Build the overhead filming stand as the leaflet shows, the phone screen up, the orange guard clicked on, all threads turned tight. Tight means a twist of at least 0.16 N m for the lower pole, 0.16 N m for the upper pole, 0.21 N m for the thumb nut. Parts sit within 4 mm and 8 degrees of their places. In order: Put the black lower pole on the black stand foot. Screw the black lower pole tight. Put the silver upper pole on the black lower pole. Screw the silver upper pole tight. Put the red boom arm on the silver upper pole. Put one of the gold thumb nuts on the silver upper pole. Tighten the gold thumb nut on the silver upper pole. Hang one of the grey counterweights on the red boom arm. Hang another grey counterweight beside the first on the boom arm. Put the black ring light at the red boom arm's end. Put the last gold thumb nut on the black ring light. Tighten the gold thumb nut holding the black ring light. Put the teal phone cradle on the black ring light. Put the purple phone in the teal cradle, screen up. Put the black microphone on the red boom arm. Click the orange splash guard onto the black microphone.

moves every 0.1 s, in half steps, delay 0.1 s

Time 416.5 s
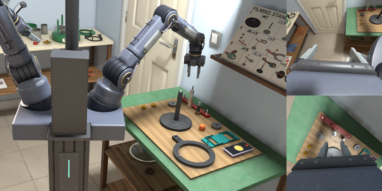C526 R591683690508600506596494471041e537593639 L375634665554564554556520419110e362569563

R509536512492482512500
R503528503495488508500
R499514498497494503500
hold
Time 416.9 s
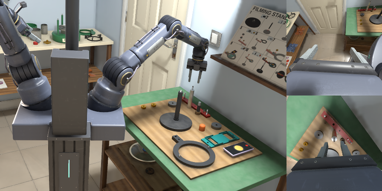C526 R593691693500600500599500483041e541601643 L375634665554564554556520419110e362569563

hold
hold
hold
hold
R499524498
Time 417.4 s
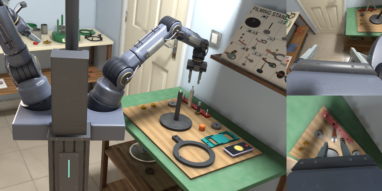C526 R592691693500600500599500483041e541601643 L375634665554564554556520419110e362569563

R499550498
R499564498
R499562498
R499554498
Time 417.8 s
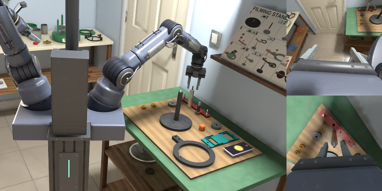C526 R593706693500600500599500483041e543607646 L375634665554564554556520419110e362569563

R499546498
R499532498
R499518498
R499504498
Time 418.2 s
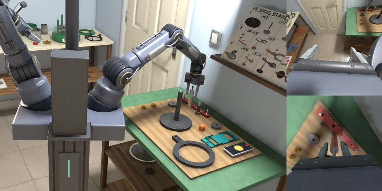C526 R593712693500600500599500483041e545612647 L375634665554564554556520419110e362569563

hold
hold
R499498498502500499460
hold
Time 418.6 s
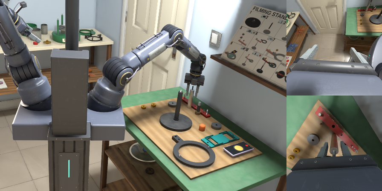C526 R593713693500600500599500483040e545612647 L375634665554564554556520419110e362569563

hold
hold
hold
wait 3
R497478499
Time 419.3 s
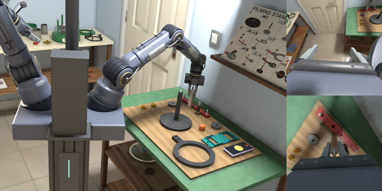C526 R593713693500600500599500483024e545612647 L375634665554564554556520419110e362569563

R497452497500496500500
R488426492499486498500
R477410483499472498500
R465404475500466500500
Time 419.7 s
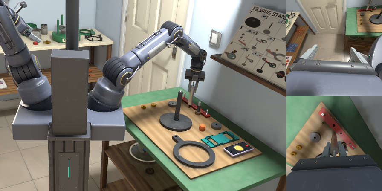C526 R591701692501600500600499491024e541602643 L375634665554564554556520419110e362569563

R456404467498464501500
R452406462498462501500
R453408458500462500500
R456412450501462502500
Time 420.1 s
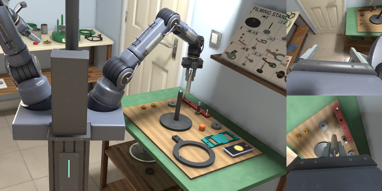C526 R582681685501600500598499519024e533585631 L375634665554564554556520419110e362569563

R458414445499462503500
R460420438499462503500
R461428434501464502500
R462440425500464500500
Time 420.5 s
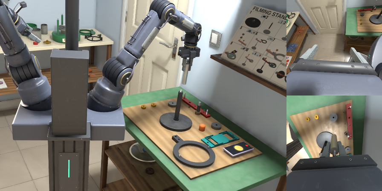C526 R572661671500600500587500549024e523573616 L375634665554564554556520419110e362569563

R462452414500462500500
R465474411500464500500
R469494416500468500500
R478514440498476501500
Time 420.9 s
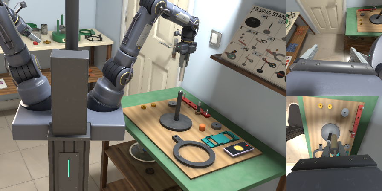C526 R565655654500600501572499569024e511567602 L375634665554564554556520419110e362569563

R488524468498482501500
R496518484
R500506494500498500500
hold
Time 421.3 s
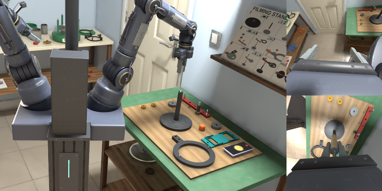C526 R563659647500600500564500577024e510566601 L375634665554564554556520419110e362569563

R498498501
hold
hold
hold
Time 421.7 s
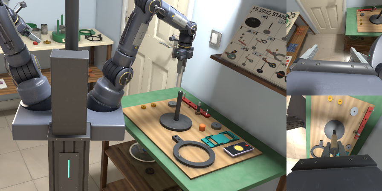C526 R563659648500600500564500576024e510566601 L375634665554564554556520419110e362569563

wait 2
R504500494
R508502493
R511502490
R515502488
R513504489500498500500
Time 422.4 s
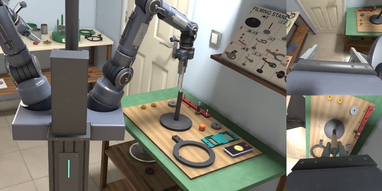C526 R565660646500600500564500576024e511566602 L375634665554564554556520419110e362569563

R509504490
R504504494
R501504497
R499506498
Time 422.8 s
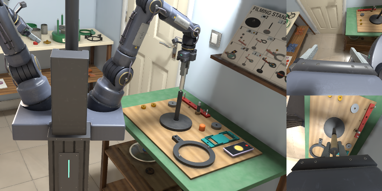C526 R567661645500600500564500577024e512567603 L375634665554564554556520419110e362569563

R499506498
R499508498
R499508498
R500508500
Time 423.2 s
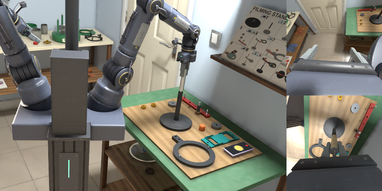C526 R567663645500600500564500577024e512567603 L375634665554564554556520419110e362569563

R500508500
hold
R499500498
hold
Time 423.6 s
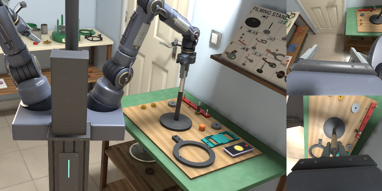C526 R567664645500600500564500577024e513567604 L375634665554564554556520419110e362569563

hold
R500498500500544500500
R500498500500588500500
R500498500500606500500
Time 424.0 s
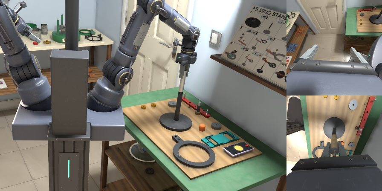C526 R567664645500600500590500544024e513567604 L375634665554564554556520419110e362569563

R499498498500604500500
R499498498500604500500
R500498500500606500500
R500498500500604500500
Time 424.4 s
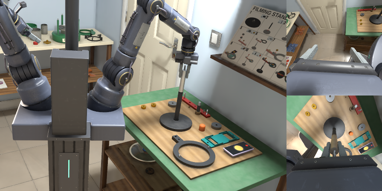C526 R567664645500600500597500475024e513567604 L375634665554564554556520419110e362569563

R499498498500604500500
R499498498500604500500
R499498498500604500500
R499498498500604500500
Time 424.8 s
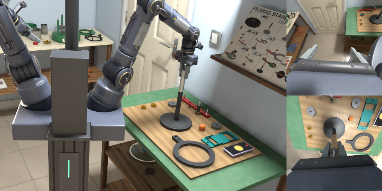C526 R567664645500600500551500414024e513567604 L375634665554564554556520419110e362569563

R499498498500604500500
R500498500500604500500
R500498500500604500500
R500498500500602500500
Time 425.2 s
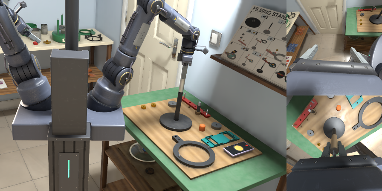C526 R567664644500600500474500403024e513567604 L375634665554564554556520419110e362569563

R500498500500604500500
R500498500500604500500
R500498500500608500500
R500498500500604500500
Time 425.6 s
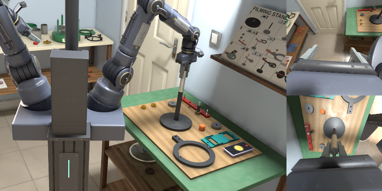C526 R567664644500600500413500451024e513567604 L375634665554564554556520419110e362569563

R500498500500606500500
R500496500500606500500
R500496500500604500500
R500496500500604500500
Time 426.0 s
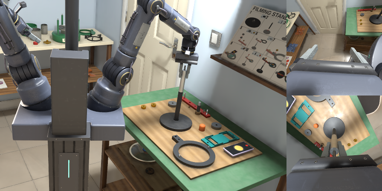C526 R567665644500600500404500528024e513567604 L375634665554564554556520419110e362569563

R500498500500598500511
R500498500500560500500
hold
hold
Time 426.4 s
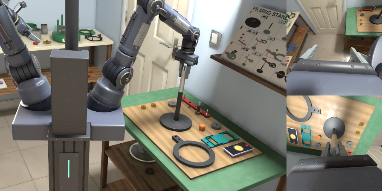C526 R567664645500600500427500568035e513567604 L375634665554564554556520419110e362569563

R499498498500500500500
hold
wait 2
R499500498500454500500
R499500498500410500500
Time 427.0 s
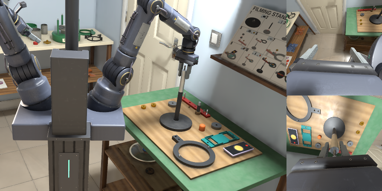C526 R567664644500600500419500558035e513567604 L375634665554564554556520419110e362569563

R498500501500396500500
R498498501500392500500
R499498498500392500500
R499498498500394500500
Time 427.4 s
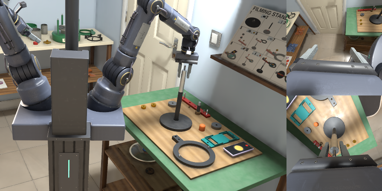C526 R567664645500600500402500482035e513567604 L375634665554564554556520419110e362569563

R499500498500394500500
R499500498500392500500
R499498498500392500500
R500498500500392500500
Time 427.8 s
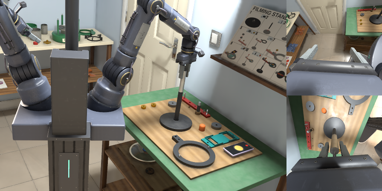C526 R567664644500600500454500411035e513567604 L375634665554564554556520419110e362569563

R500498500500396500500
R499500498501396502500
R497500499501394502500
R499498498500394500500
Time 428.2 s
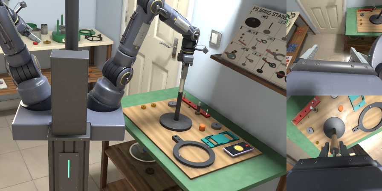C526 R567664645500600500522500402035e513567604 L375634665554564554556520419110e362569563

R499498498500394500500
R499498498500392500500
R499500498500392500500
R499500498500396500500
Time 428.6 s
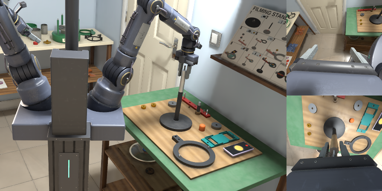C526 R567664644500600500586500449035e513567604 L375634665554564554556520419110e362569563

R499500498500396500500
R500498500500392500500
R500498500500392500500
R497498499500392500500
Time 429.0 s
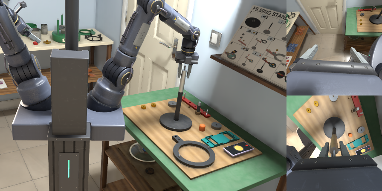C526 R567664645500600500596500527035e513567604 L375634665554564554556520419110e362569563

R497500499502396499500
R499500498502402499500
R499498498500438500500
R500498500500480500500
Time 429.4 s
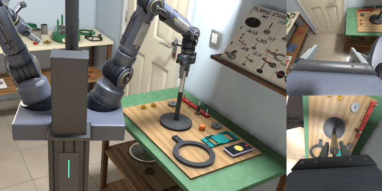C526 R567664644500600500560500580035e513567604 L375634665554564554556520419110e362569563

hold
R499500498500500500465
hold
R499498498
hold
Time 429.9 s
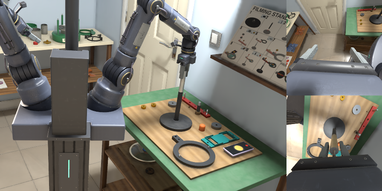C526 R567664644500600500559500581025e513567604 L375634665554564554556520419110e362569563

hold
hold
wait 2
R500498500500546500500
R499498498500590500500
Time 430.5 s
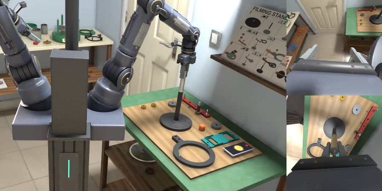C526 R567664644500600500569500572024e513567604 L375634665554564554556520419110e362569563

R499498498500606500500
R500498500500606500500
R500498500500606500500
R499498498500608500500
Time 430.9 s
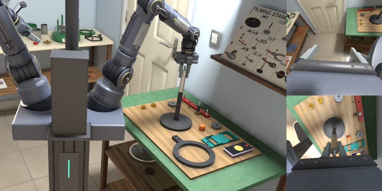C526 R567664644500600500600500501024e513567604 L375634665554564554556520419110e362569563

R499498498500606500500
R499498498500606500500
R500498500500606500500
R500498500500604500500
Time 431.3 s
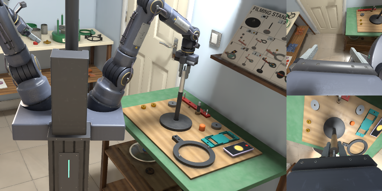C526 R567665644500600500569500428024e513567604 L375634665554564554556520419110e362569563

R499498498500604500500
R499498498500606500500
R500498500500606500500
R500498500500608500500
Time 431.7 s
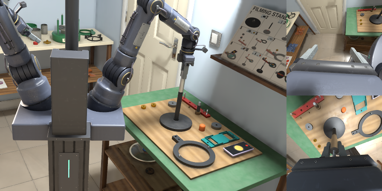C526 R567665644500600500496500400024e513567604 L375634665554564554556520419110e362569563

R499498498500604500500
R499498498500606500500
R499498498500608500500
R499498498500606500500
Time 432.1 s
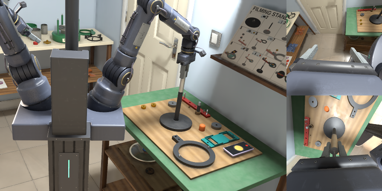C526 R567665644500600500425500434024e513567604 L375634665554564554556520419110e362569563

R500498500500604500500
R500498500500606500500
R499498498500608500500
R499498498500608500500
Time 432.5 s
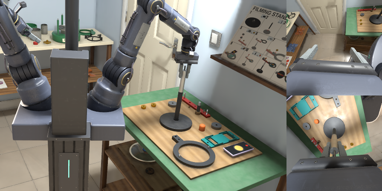C526 R567665644500600500400500508024e513567604 L375634665554564554556520419110e362569563

R500498500500606500500
R500498500500598500511
R500498500500560500500
hold
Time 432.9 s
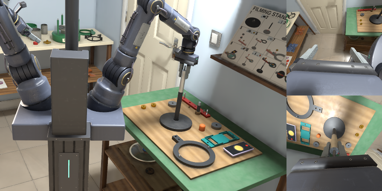C526 R567665644500600500426500568024e513567604 L375634665554564554556520419110e362569563

hold
R497500499500500500500
hold
hold
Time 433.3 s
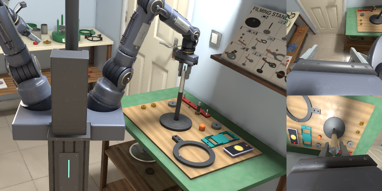C526 R567665645500600500427500569035e513567604 L375634665554564554556520419110e362569563

hold
R499498498500456500500
R499498498500410500500
R499498498500396500500
R499500498500394500500
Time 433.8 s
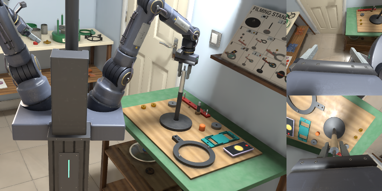C526 R567665644500600500405500531035e513567604 L375634665554564554556520419110e362569563

R499500498500394500500
R499500498500394500500
R500498500500392500500
R500498500501394502500
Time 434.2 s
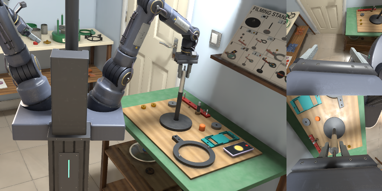C526 R567665644500600500416500446035e513567604 L375634665554564554556520419110e362569563

R499498498501392502500
R499500498500394500500
R499500498500396500500
R499498498500396500500
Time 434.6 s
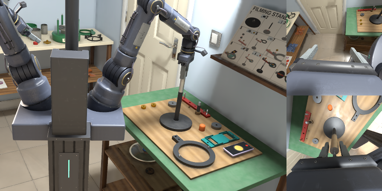C526 R567665645500600500473500404035e513567604 L375634665554564554556520419110e362569563

R499498498500396500500
R499498498500394500500
R500500500500394500500
R500500500500394500500
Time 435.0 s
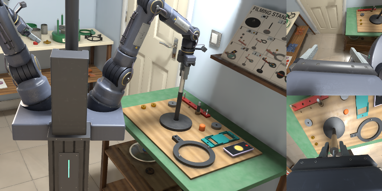C526 R567665644500600500549500413035e513567604 L375634665554564554556520419110e362569563

R500498500500394500500
R499498498500394500500
R497498499500394500500
R497500499500396500500
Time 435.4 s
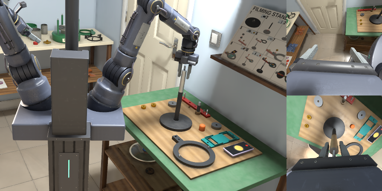C526 R567665644500600500597500476035e513567604 L375634665554564554556520419110e362569563

R499500498500394500500
R500500500500394500500
R500498500500396500500
R499498498500400500500
